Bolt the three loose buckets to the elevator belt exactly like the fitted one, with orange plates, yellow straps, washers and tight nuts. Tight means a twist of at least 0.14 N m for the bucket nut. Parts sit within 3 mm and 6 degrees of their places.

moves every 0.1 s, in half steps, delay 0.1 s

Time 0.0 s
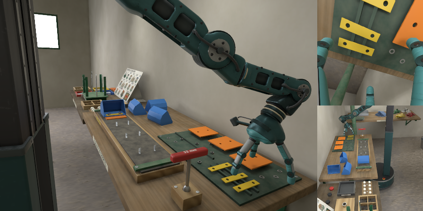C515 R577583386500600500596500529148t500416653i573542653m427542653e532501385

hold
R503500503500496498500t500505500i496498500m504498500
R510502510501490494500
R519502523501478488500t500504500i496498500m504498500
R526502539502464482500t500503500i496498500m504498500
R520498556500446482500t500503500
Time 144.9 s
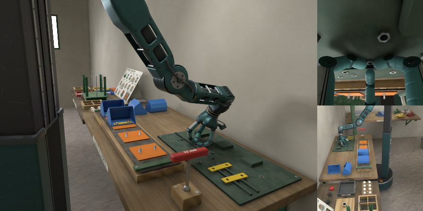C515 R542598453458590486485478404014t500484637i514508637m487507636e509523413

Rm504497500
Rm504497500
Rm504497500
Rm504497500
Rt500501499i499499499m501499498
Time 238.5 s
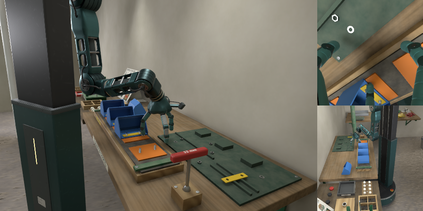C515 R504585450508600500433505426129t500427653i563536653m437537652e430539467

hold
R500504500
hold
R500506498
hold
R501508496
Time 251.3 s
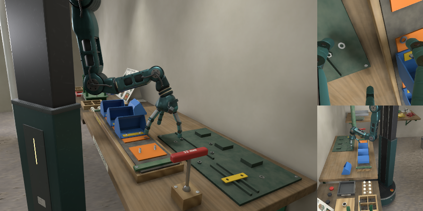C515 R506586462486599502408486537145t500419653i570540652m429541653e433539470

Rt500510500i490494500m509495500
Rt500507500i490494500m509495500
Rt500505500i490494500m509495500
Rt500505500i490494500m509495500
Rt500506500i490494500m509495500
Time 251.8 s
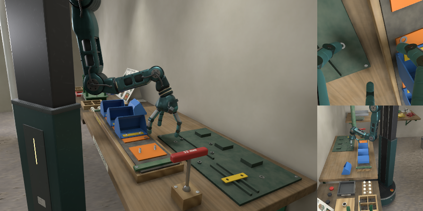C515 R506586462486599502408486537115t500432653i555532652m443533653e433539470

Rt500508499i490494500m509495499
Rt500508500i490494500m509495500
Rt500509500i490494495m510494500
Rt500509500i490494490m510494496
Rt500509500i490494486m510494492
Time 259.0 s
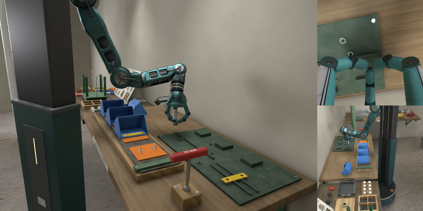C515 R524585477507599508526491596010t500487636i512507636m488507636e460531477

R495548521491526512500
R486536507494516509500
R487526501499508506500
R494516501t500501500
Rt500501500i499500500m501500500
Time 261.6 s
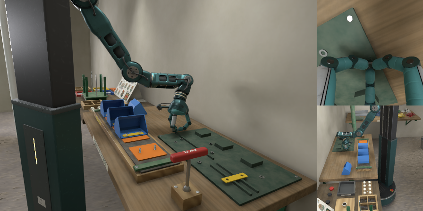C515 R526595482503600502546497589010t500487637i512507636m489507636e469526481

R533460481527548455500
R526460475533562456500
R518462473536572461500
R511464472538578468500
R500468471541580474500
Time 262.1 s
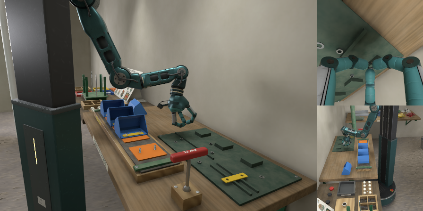C515 R535584477543589514572456553010t500487637i512507636m489507636e457533473

R488472473543580483500
R478476472545582492500
R469482472547582500500
R459486472548580507500
R451492472548578513500
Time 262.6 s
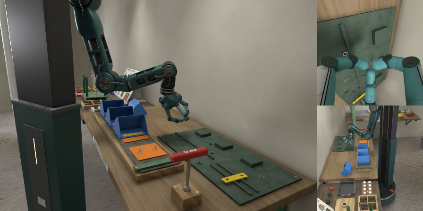C515 R530576469562578503573443462010t500487637i512507636m489507636e442537468

R442496475547576519500
R435498477548572523500
R429502478549570528500
R425504479551568530500
R424504481550566532500
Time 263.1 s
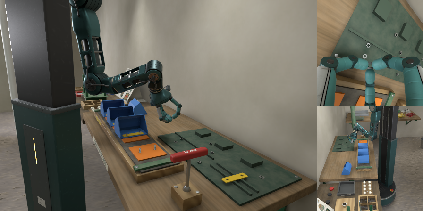C515 R512575462546589503532486406010t500487637i512507636m489507636e431539467

R430506482555566529500
R440506482558566525500
R451506483559566520500
R459508482560564516500
R464512488555554511500
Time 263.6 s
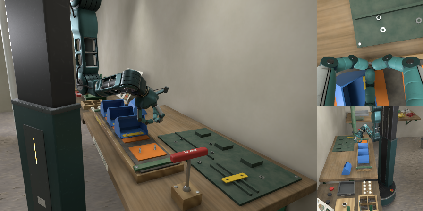C515 R495577458534590529470539413010t500487637i512507636m489507636e423539472

R469518493546542506500
R477520501530526503500
R484518507514512501500
R492510506
R497504503
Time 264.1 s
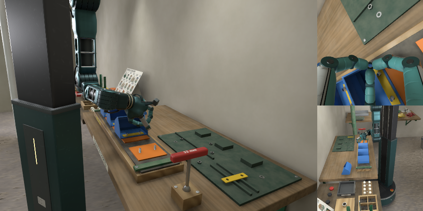C515 R489580458541580545447561441010t500487637i512507636m489507636e420539476

hold
hold
R491504496500496500500
R481510494502494500500
R473516494502492502500t500502498i499499500m501499500
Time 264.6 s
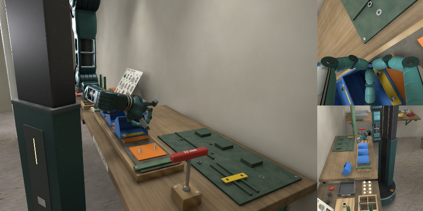C515 R488581458540580545448560440010t500487637i512507636m489507636e420539477

R470520495500492502500
R478520497
R488518499500496500500
R494510501
hold
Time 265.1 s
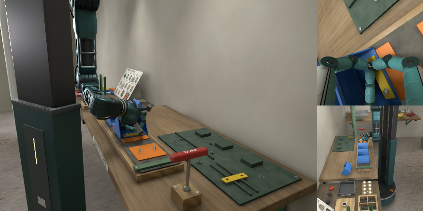C515 R482586457538580548451561438010t500487636i512507636m489507636e421539476

R500500500
hold
hold
R500504500
R500506502
R502506502
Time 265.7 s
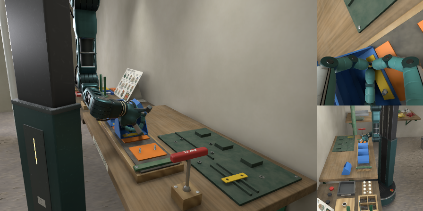C515 R482587457537580548451560437010t500487636i512507636m489507636e421539476

R500506500
R500504500
hold
R503500503
R503500503
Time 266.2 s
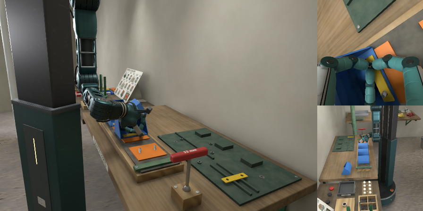C515 R482588457537580548451560437010t500487636i512507636m489507636e421539476

R503500503
Rt500501499i499499499m501499499
Rt500501500i500499500m501500500
R502500502t500499500i501500500m499500500
Rt500498500i501501500
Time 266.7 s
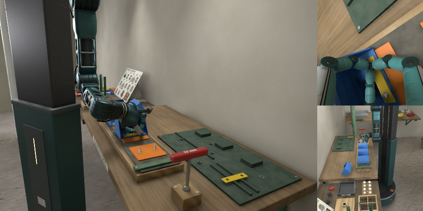C515 R482588458537580548451560437010t500488636i512507636m488507637e421539476

Rt500497500i502501500m498501500
R500500500t500497500i502501500m498501500
hold
hold
hold
Rt500499501
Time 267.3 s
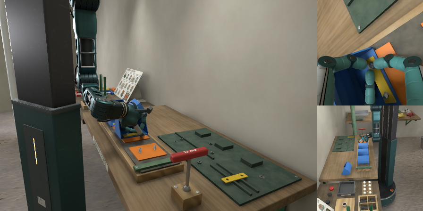C515 R482588458537580548451561437016t500484636i514508637m486508637e421539476

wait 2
R505492495
R509482488t500496500i502501500m498501500
R517468477498500502500t500495500m497501500
R530458468t500498500i502501500
R553454459490496506500
R576456456481492510500
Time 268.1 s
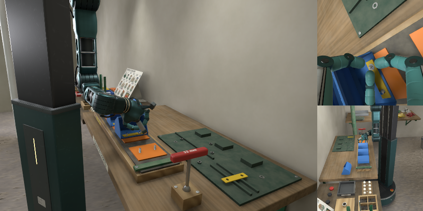C515 R486582453537580547450559437021t500480636i516509637m484509637e423539472

R596468458474488515500
R609486461469486520500
R616502467465484521500
R613516470463484520500
R608532475463484520500
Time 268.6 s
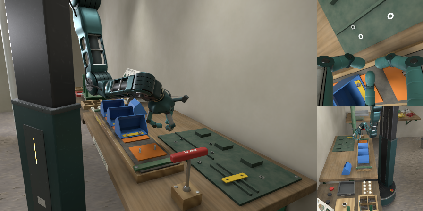C515 R512576441518594528452533419021t500481636i516510637m483510637e443536454

R599546480463484518500
R575556486472488514500
R547558490481492510500
R522548493489496504500
R507532497496498501500
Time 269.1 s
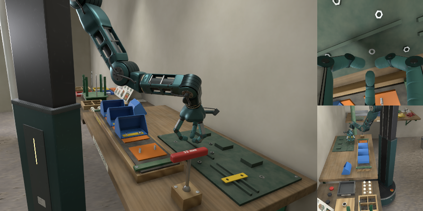C515 R535588436500600502460502409021t500481636i516510637m483510637e469523448

R498516500
R498504500
hold
hold
R498510500
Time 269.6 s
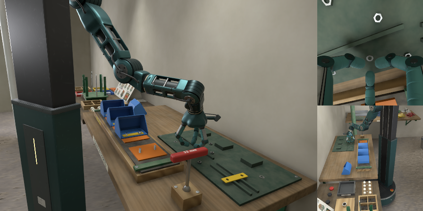C515 R535592435499600500460500408021t500481636i516510637m483510637e471522448

R498520500500500498500
R498526502
R498530502
R500524500
R500516500
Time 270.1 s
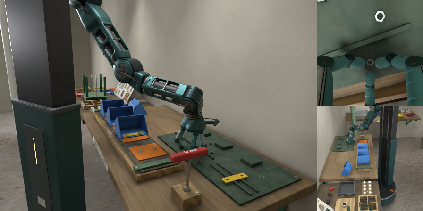C515 R535598436500600500460500408021t500481636i516510637m483510637e471521447

hold
hold
Rt500503500i498499500m502499500
Rt500505500i496498500m504498500
Rt500505500
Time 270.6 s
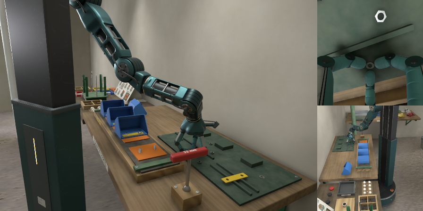C515 R535600436500600500460500408019t500483636i516509636m484509636e472521447

Rt500504500i496498500m504498500
Rt500504500i496498500m504498500
Rt500504500i496498500m504498500
Rt500499500i499500500m501500500
Rt500501498i498499498m502499498
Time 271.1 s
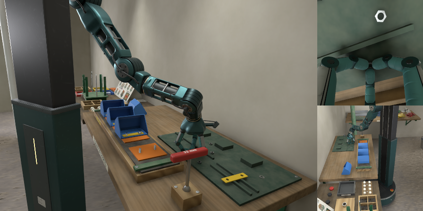C515 R535599436501600500460500408010t500487637i512507637m488507637e472521447

R500504500
hold
hold
R500494500
R500484502
R499468506498496500500
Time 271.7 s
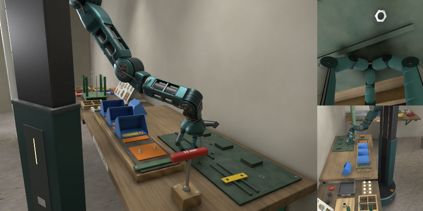C515 R535599436500600500460500408010t500487636i512507636m488507636e472521447

R496456518498492500500
R491452541500482500500
R484456562502470500500
R481466574500464500500
R481476582500460500500
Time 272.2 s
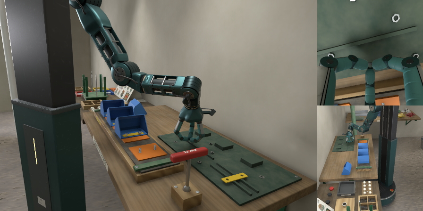C515 R533589444501600500473500404010t500487636i512507636m488507636e467526452

R480486586500458502500
R478496585502458502500
R479506583502460500500
R479514583502460500500
R480528578500462500500
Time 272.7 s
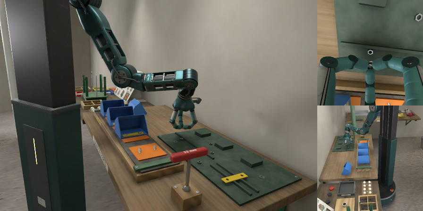C515 R528586466501600500511500401010t500487636i512507636m488507636e464529462

R485538566500468500500
R490544545502478500500
R495540521502490500500
R498528508
R500516502t500501499
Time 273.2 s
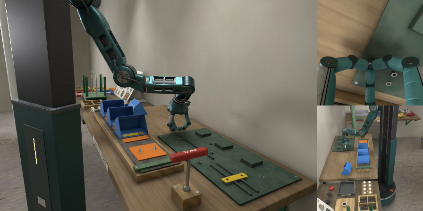C515 R524596482500600500536500407010t500487636i512507636m488507636e465529468

Rt500501500i499500500m501500500
R500502500t500499500i501500500m499500500
Rt500498500i501501500m499501500
Rt500497500i502501500m498501500
Rt500497500i503502500m498501500
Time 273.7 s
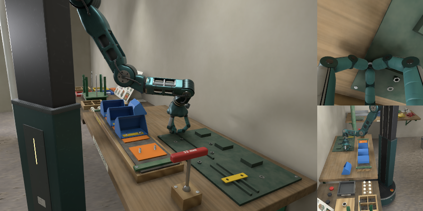C515 R524598482500600500536500407011t500486636i512507636m488507636e465529468

Rm498501500
hold
hold
R500502500
R500504500t500503500i498499500m502499500
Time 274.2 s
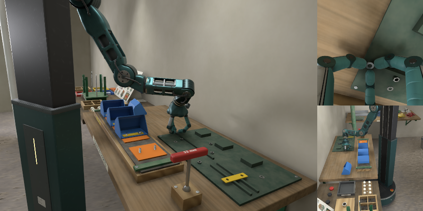C515 R524598482500600500536500407017t500483636i515509636m485508636e465529468

Rt500505500i496498500m504498500
hold
Rt500504500i496498500m504498500
Rt500500499i499499499m501499499
Rt500500499i498499498m502499498
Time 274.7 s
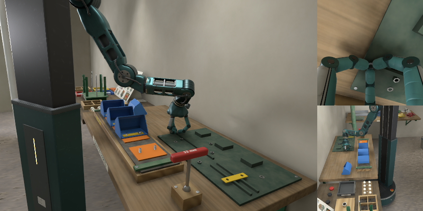C515 R524598482501600500536500407010t500488636i512507637m488507637e465529468

hold
hold
R498492500
R498480500500498500500
R497462497498496498500
